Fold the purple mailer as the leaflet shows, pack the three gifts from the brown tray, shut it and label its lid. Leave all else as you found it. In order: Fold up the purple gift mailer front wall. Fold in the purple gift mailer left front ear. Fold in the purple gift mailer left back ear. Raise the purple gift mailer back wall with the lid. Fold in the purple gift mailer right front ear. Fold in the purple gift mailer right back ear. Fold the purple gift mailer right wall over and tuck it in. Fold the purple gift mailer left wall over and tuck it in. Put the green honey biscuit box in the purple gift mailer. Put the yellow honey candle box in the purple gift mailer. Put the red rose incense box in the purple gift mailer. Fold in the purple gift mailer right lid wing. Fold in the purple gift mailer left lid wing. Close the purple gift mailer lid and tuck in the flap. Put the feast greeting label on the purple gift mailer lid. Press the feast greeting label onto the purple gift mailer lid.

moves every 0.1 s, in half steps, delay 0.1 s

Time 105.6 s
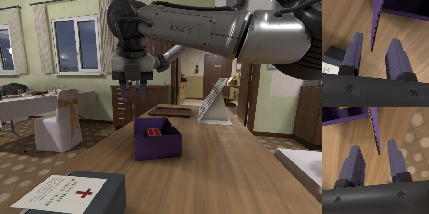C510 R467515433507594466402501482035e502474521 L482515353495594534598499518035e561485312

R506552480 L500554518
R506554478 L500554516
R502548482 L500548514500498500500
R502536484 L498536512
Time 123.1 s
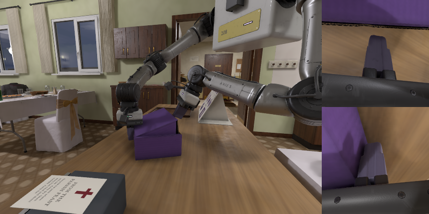C510 R471559394502600500402501482000e494480465 L518536402458590513490482598000e589513337

L438474448494496470500
L450520458496498478500
L478562480
L500574496
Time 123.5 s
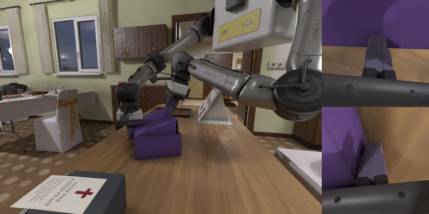C510 R471560394501600500402501482000e494480465 L508535394472596509486486598000e580511337

L502558498
L498536500
L500524500
L502516500
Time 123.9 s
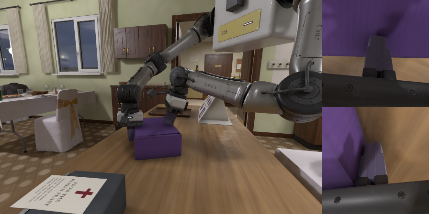C510 R471561394500600500402500482000e494481465 L508545394473596509486486598000e583512337

L502512500
L502508500
hold
hold
R496474504 L504480486e496492484
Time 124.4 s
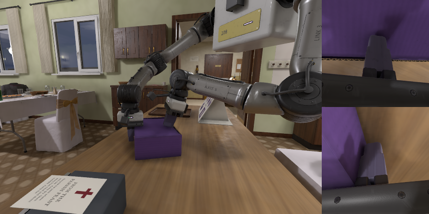C510 R471561394500600500402500482000e494481465 L508546394472596509486486598000e583512337

R490444508 L506452470500498500540e496486470
R488410516 L504430446498492498540
R498394524500498500540 L503428424498484496540
R524390522500492500540e468450552 L503450400496468490540
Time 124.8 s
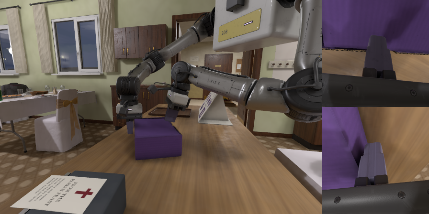C510 R470551396500600500402500482000e491476470 L509538388473596508483487598000e583510332

R552398506500484498540e474454534 L505476380494452486540
R584426481500470498540 L505494370494444482540
R602452461500460500540 L505496366494444482540
R608470451502458500540 L505496366492444482532
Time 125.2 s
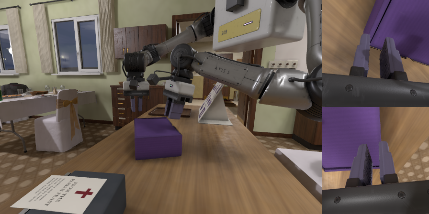C510 R482529397500600499406500467023e486468476 L509531361482598497450493586027e586506322

R598478453502462500540 L503496368492444482500
R578484463500470498540 L503496372492444484500e500480468
R558488472500476498535 L503496370492444484500e498476466
R532492484 L505496372492444482500e492464452
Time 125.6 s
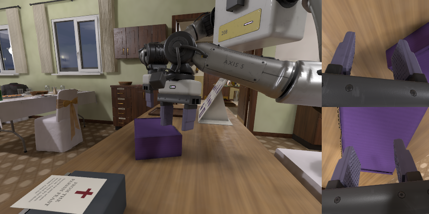C510 R500525388500600500417500445059e486468467 L510530334497599488420505560055e587502315

L503496372494444482500e486442430
R500500500 L503494372494444484500e483424418
L503492370492444484500e481416422
L505492372492444484500e476428442
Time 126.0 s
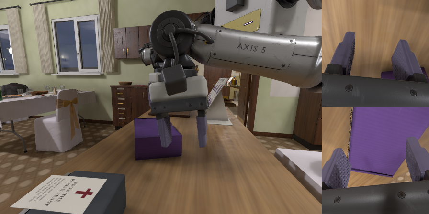C510 R503524387500600500418500442080e486468466 L511529308515598486405518524055e584488301

L505494374494444484500e472450468
L505494382494448484500
L503496394494452486500
L501496414494462488500
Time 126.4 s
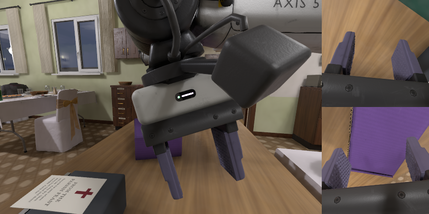C510 R503524387500600500418500442080e487468466 L512528282532594491406530485055e577480296

L500498438496474492500
L500498468498486496500
hold
hold
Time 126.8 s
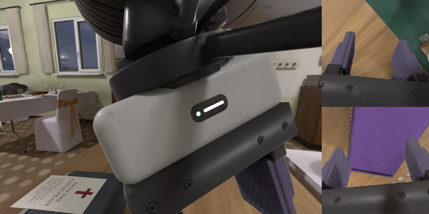C510 R503524387500600500418500442080e487468466 L512527271537593496412534468055e573477296

L500502502
hold
hold
B500500496
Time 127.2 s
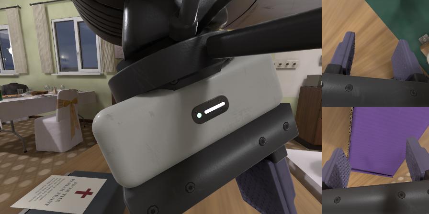C510 R503524387500600500418500442080e487468466 L512527271537593495411534469055e573477296

B500499486
B500499470
B501500455
B501500442
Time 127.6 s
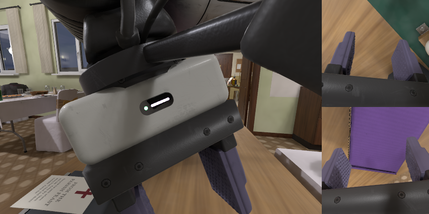C510 R500524394500600500414500448080e490468475 L501528279537593492409534475055e563477299

B501499433
B501499427
B501500425
B501500427
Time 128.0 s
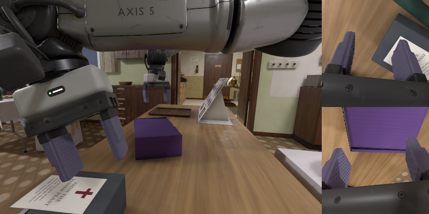C510 R495524415500600500406500467080e501468496 L472528302535593485406534494055e538477309

B501499434
B501499444
B501500457
B501500471
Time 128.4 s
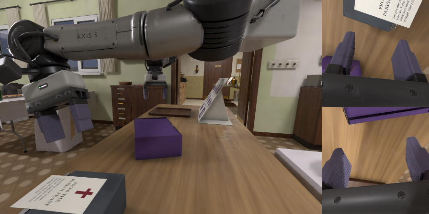C510 R495524431500600500402500482080e512468509 L455528323532593480406534509055e522477319

hold
hold
hold
hold
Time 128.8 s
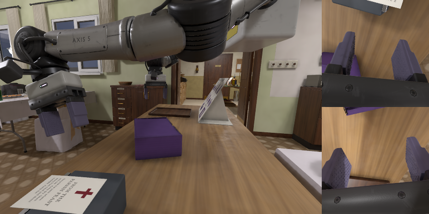C510 R495524434500600500401500485080e516468513 L451528327531593479407534512055e517477323

hold
hold
L498510474488506496500
L496522448476512490500
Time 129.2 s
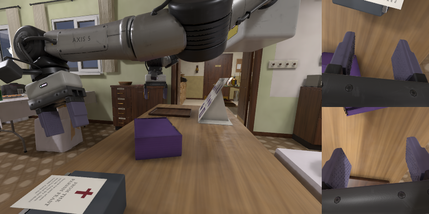C510 R495524434500600500401500485080e516468513 L451528326532592476407535512055e516477323

L493534426464516486500
L491540418460518486500
L495550426466516488500
L500558448474512490500
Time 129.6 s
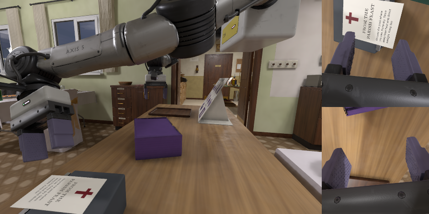C510 R495524434500600500401500485080e516468513 L450535312536581453412546512055e512475327

L504558472
L506548492494504500500
L518532494
L524508496500500500497
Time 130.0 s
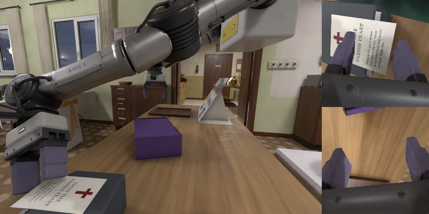C510 R494524435500600500401500485080e516468513 L450545307536575445414550511055e508476337

L518488494500500500500
L512482496500500500488
L510484496
L510486494500500498479
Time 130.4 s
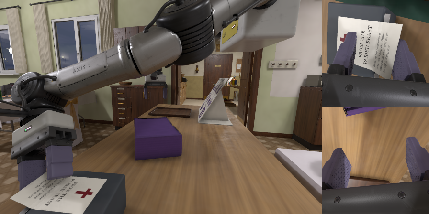C510 R494524434500600500401500485080e516468513 L453543306535576445414549512047e513478330

L508492494
L504496492500500498464
L498500494
L488502500
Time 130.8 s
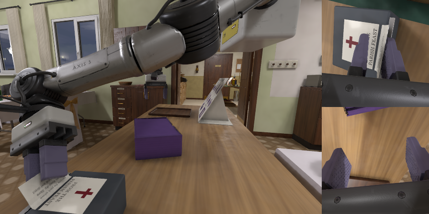C510 R495525434500600500401500485080e516468513 L454541305536575445414550512012e513477328

L486506504
L490508504
L490504502
L492502502
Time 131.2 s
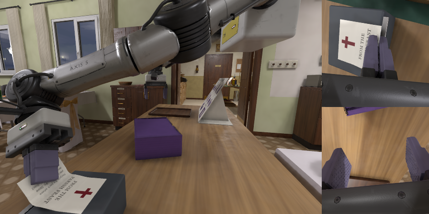C510 R495524434500600500401500485080e516468513 L451542306536575445414550512000e510477332

L500492500
L510482498
L518472496
L524466496
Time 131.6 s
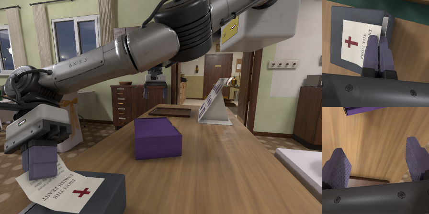C510 R495524434500600500401500485080e516468513 L453539305536575445414550512000e513477328

L524458496
L526454496e528486446
L528448496
L530442494
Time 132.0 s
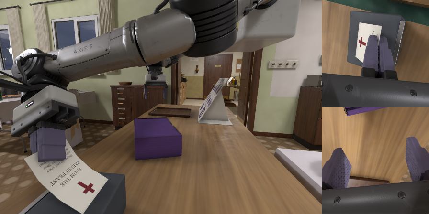C510 R495524434500600500401500485080e516468513 L458530305536575445414549512000e520475317

L520432496
L506426498e502456462
L498448500e494458474
hold
